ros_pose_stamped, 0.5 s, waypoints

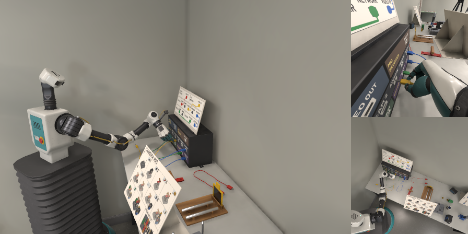R 589 -460 119, 42 -37 -83, -67 -75 0, 0, tips 14 37 123, 16 59 125, 7 45 63, -10 43 56, -22 41 51. Base. Camera -613 -1339 824, 77 54 -33, 57 -82 -2
pose: {position: {x: 0.5891, y: -0.4603, z: 0.1187}, orientation: {x: 0.893, y: -0.341, z: 0.273, w: 0.105}}
gripper: {position: 0.0000}
thumb: {thumb_x: 0.0136, thumb_y: 0.0373, thumb_z: 0.1235}
index: {index_x: 0.0157, index_y: 0.0592, index_z: 0.1254}
middle: {middle_x: 0.0069, middle_y: 0.0447, middle_z: 0.0627}
ring: {ring_x: -0.0097, ring_y: 0.0431, ring_z: 0.0556}
little: {little_x: -0.0217, little_y: 0.0414, little_z: 0.0507}
base: {forward: 0.0000, left: 0.0000, turn_left: 0.000}

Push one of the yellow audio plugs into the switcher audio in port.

pose: {position: {x: 0.5986, y: -0.4634, z: 0.1187}, orientation: {x: 0.896, y: -0.336, z: 0.273, w: 0.102}}
thumb: {thumb_x: 0.0208, thumb_y: 0.0740, thumb_z: 0.1031}
index: {index_x: 0.0240, index_y: 0.0221, index_z: 0.1034}
middle: {middle_x: 0.0068, middle_y: 0.0442, middle_z: 0.0632}
ring: {ring_x: -0.0105, ring_y: 0.0427, ring_z: 0.0556}
little: {little_x: -0.0209, little_y: 0.0401, little_z: 0.0519}
base: {forward: 0.0001, left: 0.0000, turn_left: 0.000}
